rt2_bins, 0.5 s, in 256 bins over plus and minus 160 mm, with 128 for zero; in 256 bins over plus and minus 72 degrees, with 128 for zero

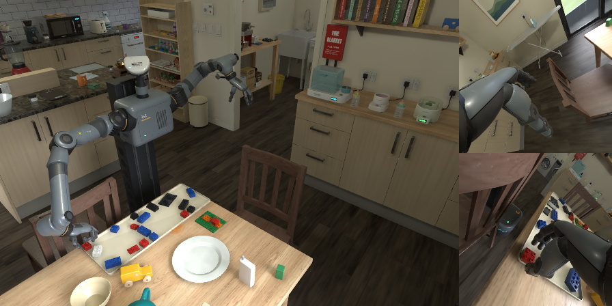R 335 -603 46, 0 1 -100, -1 100 1, 43, tips 17 17 123, 26 76 125, 6 77 125, -13 40 67. L 432 378 432, 1 0 -100, -97 -26 -1, 96, tips 17 13 122, 29 -106 123, 6 -107 125, -18 -107 121. Base. Camera 1450 -944 1106, -54 66 -52, 77 64 0

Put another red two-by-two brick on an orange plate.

0 128 128 113 128 128 128 167 128 132 128 127 124 128 128 123 128 128 128 128 128 128 128 128 128 128 0 128 128 128 128 128 128 128 128 128 128 128 128 128 128 128
